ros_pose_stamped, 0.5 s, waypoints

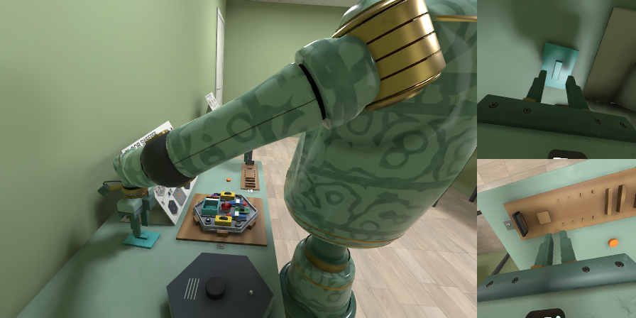R 432 -453 71, 0 0 -100, -34 94 0, 14. L 533 179 49, 0 0 -100, 25 -97 0, 36. Base. Camera 81 569 512, 33 -86 -38, -92 -38 6
right_pose: {position: {x: 0.4319, y: -0.4534, z: 0.0707}, orientation: {x: 0.174, y: -0.985, z: 0.001, w: 0.002}}
right_gripper: {position: 0.0137}
left_pose: {position: {x: 0.5330, y: 0.1792, z: 0.0494}, orientation: {x: 0.992, y: 0.128, z: -0.002, w: 0.002}}
left_gripper: {position: 0.0358}
base: {forward: 0.0000, left: 0.0000, turn_left: 0.000}

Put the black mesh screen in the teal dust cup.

right_pose: {position: {x: 0.4352, y: -0.5293, z: 0.0674}, orientation: {x: 0.174, y: -0.985, z: 0.004, w: 0.000}}
left_pose: {position: {x: 0.5330, y: 0.1793, z: 0.0493}, orientation: {x: 0.992, y: 0.128, z: -0.002, w: 0.002}}
base: {forward: 0.0000, left: 0.0003, turn_left: 0.000}
